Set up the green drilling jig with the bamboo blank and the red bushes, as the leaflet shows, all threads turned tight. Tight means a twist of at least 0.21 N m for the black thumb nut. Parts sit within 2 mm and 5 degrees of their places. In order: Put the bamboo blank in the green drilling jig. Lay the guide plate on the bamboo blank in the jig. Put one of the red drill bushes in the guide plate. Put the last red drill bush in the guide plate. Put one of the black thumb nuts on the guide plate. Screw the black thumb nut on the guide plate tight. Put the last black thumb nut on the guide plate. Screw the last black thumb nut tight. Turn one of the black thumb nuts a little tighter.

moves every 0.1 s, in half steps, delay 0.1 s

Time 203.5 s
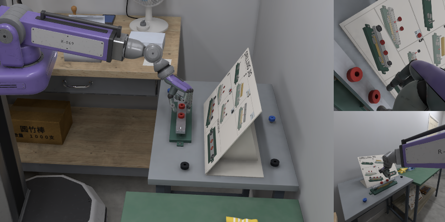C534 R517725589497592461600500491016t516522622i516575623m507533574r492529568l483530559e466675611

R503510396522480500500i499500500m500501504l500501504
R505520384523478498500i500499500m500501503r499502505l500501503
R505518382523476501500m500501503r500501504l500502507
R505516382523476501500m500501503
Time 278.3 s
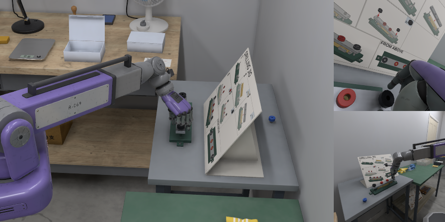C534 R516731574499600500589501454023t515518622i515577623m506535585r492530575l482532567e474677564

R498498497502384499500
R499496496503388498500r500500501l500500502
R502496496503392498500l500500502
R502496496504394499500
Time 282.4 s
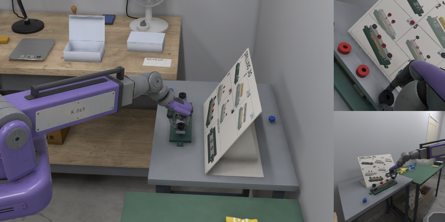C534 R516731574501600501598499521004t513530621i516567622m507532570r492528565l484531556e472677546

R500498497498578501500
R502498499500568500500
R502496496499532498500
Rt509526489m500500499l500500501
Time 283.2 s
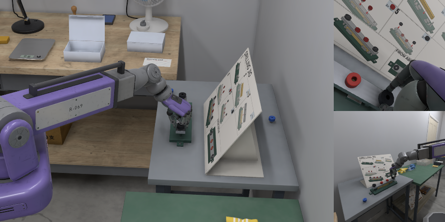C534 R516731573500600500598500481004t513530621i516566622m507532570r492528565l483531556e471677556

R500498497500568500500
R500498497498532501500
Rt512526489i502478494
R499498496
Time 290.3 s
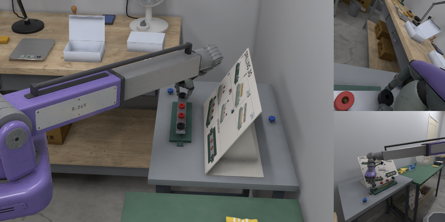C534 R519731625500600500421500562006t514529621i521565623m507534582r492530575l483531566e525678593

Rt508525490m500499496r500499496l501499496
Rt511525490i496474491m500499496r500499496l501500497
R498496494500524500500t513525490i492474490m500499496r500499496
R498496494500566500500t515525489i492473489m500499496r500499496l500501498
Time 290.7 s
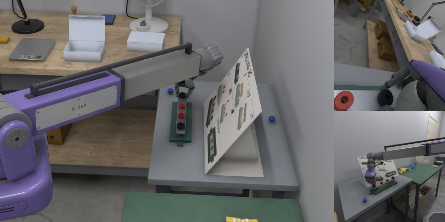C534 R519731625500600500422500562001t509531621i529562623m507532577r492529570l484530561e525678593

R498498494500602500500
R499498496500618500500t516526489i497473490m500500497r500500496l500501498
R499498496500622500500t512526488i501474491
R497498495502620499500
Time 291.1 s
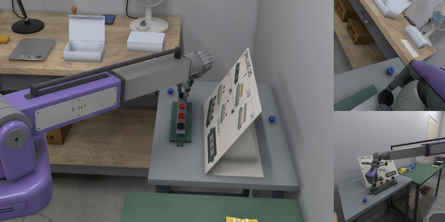C534 R519731625499600499468500595004t516529622i517565623m507531573r492528567l483531558e514678582

R495498496500620497500t506526489i503474492m500501498r500500497
R495496496500618497500t502524490i504475492
R496496498502596496500
R497496500502554496500i504473492m500500499r499501498
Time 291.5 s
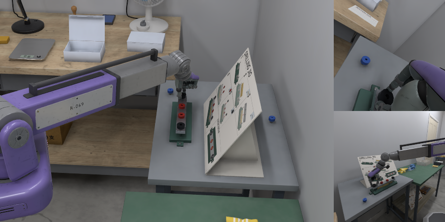C534 R519732624499600499546501589004t521530621i516566623m507532571r492528565l483531557e494677579

R499496498500520497500
R499496498
hold
R499496498500504500500t503525490
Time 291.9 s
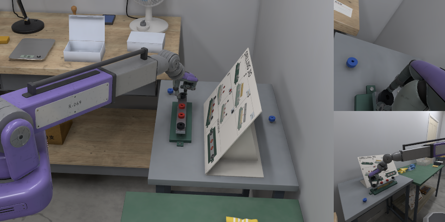C534 R519731624500600500566500576005t519529621i515566623m507532570r492529564l483531557e488678581

R499496498500538500500
R499498498500574500500
R499496498502568499500
hold
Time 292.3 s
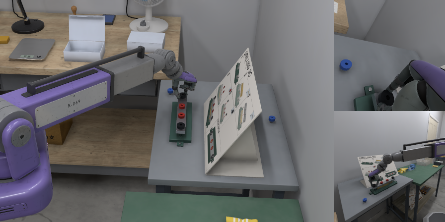C534 R519731624499600500581500559005t517529622i516566623m507532570r492529564l483531557e484678585

R500496497499510498500
hold
hold
R499498496500544500500
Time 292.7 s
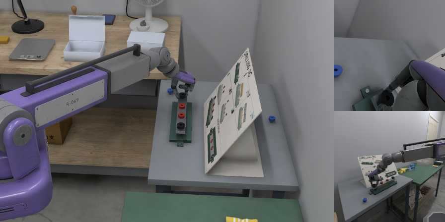C534 R519731625500600500589500546005t516529622i516565623m507532570r492529564l483531557e481678588

R499498496500580500500
R499496498500568500500
R498496497499532498500
Rt510526489
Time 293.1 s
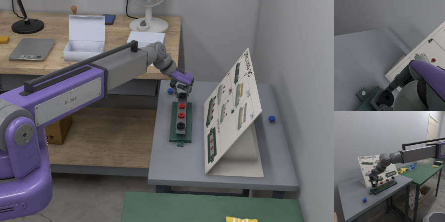C534 R519731625500600501599500512005t514529622i517565623m507532570r492529564l483531557e478678596

R499498496500502500500
hold
hold
R498498497500524500500
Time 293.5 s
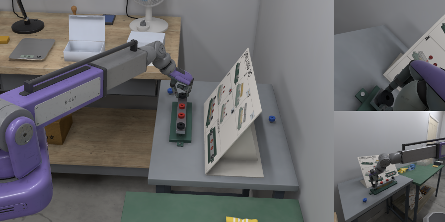C534 R519731624500600500600500509005t514529622i517565623m507532570r492529564l483531557e478678596

R498496497500542500500
R498496497500536500500
hold
Rt512527489
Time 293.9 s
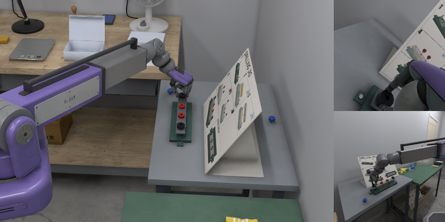C534 R519731624500600501600500491005t513529622i517565623m507532570r492529564l483531557e477678601

hold
hold
R499498498500514500500
R499498498500524500500
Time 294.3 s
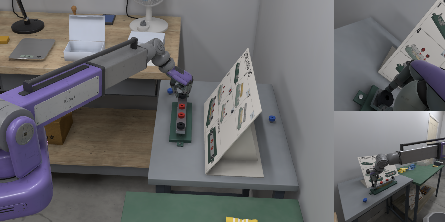C534 R519731624500600501599500490005t514529622i517565623m507532570r492529564l483531557e477678601

R499498498500522500500
Rt513527488i502475492
hold
hold
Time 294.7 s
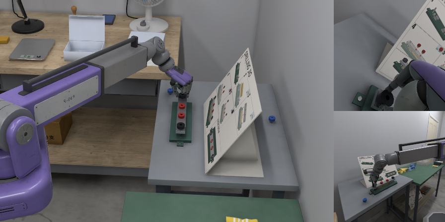C534 R519731624501600501598500479005t513529622i516565623m507532570r492529564l483531557e478678605

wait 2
R498496497t507514495i501487497r500500499l501500500
R498494497t499500500i499500500r500500499l500500499
Rt500499500i500501500r499500500l500500501
R499494498r499500500l500500501
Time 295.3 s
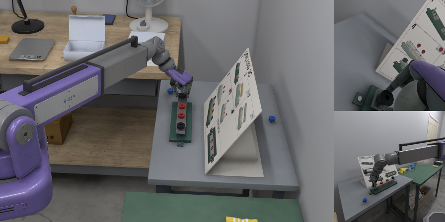C534 R519731624500600500598500479007t513527622i515567623m507532570r492529564l483531556e478678605

R499494498t501499500i500499500r500500501l500500501
R499490498i499500500r501500500
R500474497t501495500i500504500m500500501
R496458498t501498500i500502500m500500503r500500503l501500504
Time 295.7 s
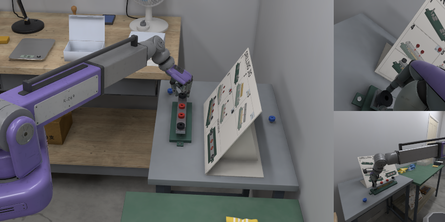C534 R519730624500600500598500478009t513526622i515569623m507532570r492529565l482531557e478677605

R482438498t501496500i500505500r500500504l500500506
R463430499t501495500i500506500m500502510r499499505l500500508
R451430500t501492500i500509500m500501507r499502507l500500505
R448440499t500490500i500510500m500501505r499502506
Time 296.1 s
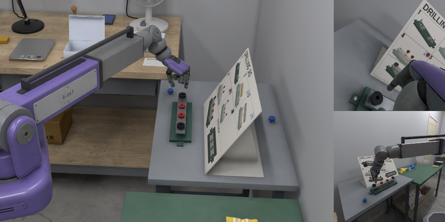C534 R514718624501600501598500478018t515521622i515575623m507533577r492528570l482531563e475668605

R457454498t500490500i500509500m500501506r500502505l500501502
R467468498r500501503l500501502
R483482500t500497500r500501503l500502506
R494492499m499502504l500501505
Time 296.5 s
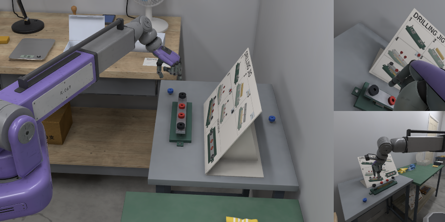C534 R506710625501600501598499478034t515510622i515585623m507534583r492531576l482531566e467660604

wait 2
Rm500501501
hold
R499498496
hold
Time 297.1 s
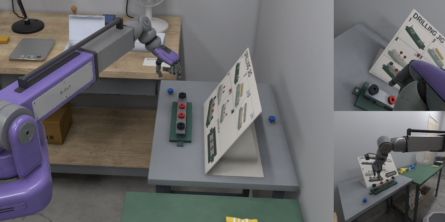C534 R506710625500600500598500478035t515510622i515585623m506536587r491531579l482532570e467660605

hold
hold
hold
hold
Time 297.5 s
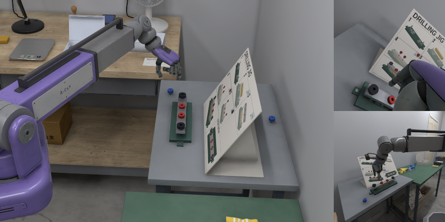C534 R506710625500600500598500478035t515510622i515585623m506536587r491531579l482532570e467660604

hold
hold
hold
hold
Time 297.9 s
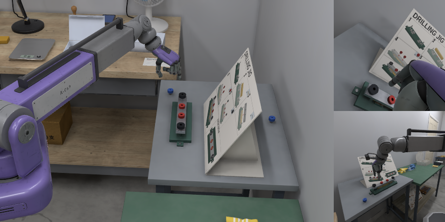C534 R506710625500600500598500478035t515510622i515585623m506536587r491531579l482532570e467660604

done
